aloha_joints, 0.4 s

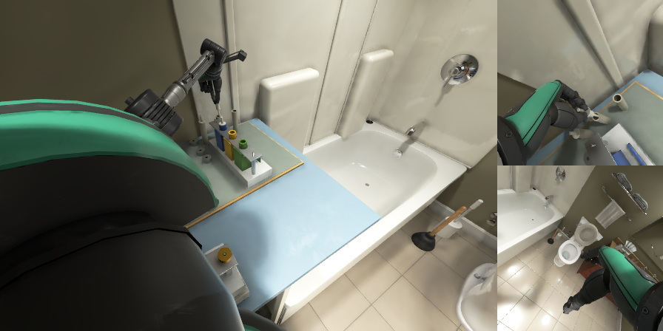R joints 96 73 -43 94 82 -106 16, 423 -420 512, 0 0 -100, 100 0 0, 96, tips 15 -12 123, 21 106 124, 4 106 125, -13 107 122, -28 104 102. L joints 52 62 -21 48 28 -75 47, 466 747 200, 0 0 -100, -27 -96 0, 0, tips 15 -38 125, 23 -52 125, 7 -52 126, -10 -41 61, -21 -40 55. Torso joints 356. Base. Head 50 42. Camera 68 64 558, 46 57 -68, 76 -65 -2
[0.913, 1.085, -0.359, 0.842, 0.486, -1.312, 0.817, 0.00, 0.015, -0.038, 0.125, 0.023, -0.052, 0.125, 0.007, -0.052, 0.126, -0.010, -0.041, 0.061, -0.021, -0.040, 0.055, 1.682, 1.269, -0.747, 1.636, 1.424, -1.858, 0.278, 1.00, 0.015, -0.012, 0.123, 0.021, 0.106, 0.124, 0.004, 0.106, 0.125, -0.013, 0.107, 0.122, -0.028, 0.104, 0.102, 0.356, 0.000, 0.000, 0.000, 0.866, 0.735]

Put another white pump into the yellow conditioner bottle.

[0.942, 1.215, -0.362, 1.045, 0.574, -1.505, 0.822, 0.00, 0.015, -0.043, 0.123, 0.023, -0.050, 0.124, 0.007, -0.049, 0.125, -0.010, -0.041, 0.060, -0.021, -0.039, 0.056, 1.685, 1.270, -0.745, 1.637, 1.426, -1.861, 0.279, 1.00, 0.015, -0.012, 0.123, 0.021, 0.106, 0.124, 0.004, 0.106, 0.125, -0.013, 0.107, 0.122, -0.028, 0.104, 0.102, 0.355, 0.000, 0.000, 0.000, 0.864, 0.733]
